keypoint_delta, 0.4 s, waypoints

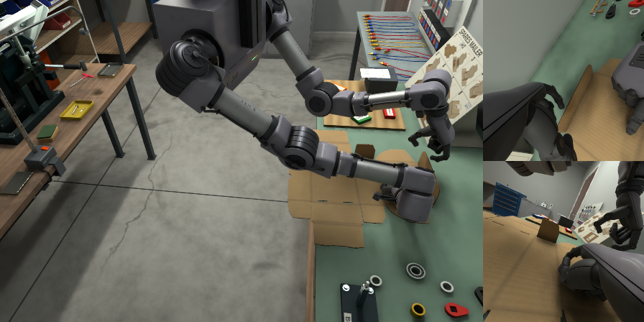R 407 831 734, -10 92 37, 41 -30 86, 0, tips 33 78 95, 26 108 122, 5 40 64, -11 37 59, -27 36 54. L 531 736 824, -28 94 20, -76 -34 56, 29, tips 15 -17 109, 24 -78 110, 5 -44 74, -11 -40 66, -27 -38 60. Base. Camera 1660, -4 67 74, 100 5 0

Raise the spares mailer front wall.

R491492504497502493497503493t500500500i498483504m500500500r500500500l500500501 L501470513504502497497499502t500500500i500501500m500500500r500500500l500500500 B500500499
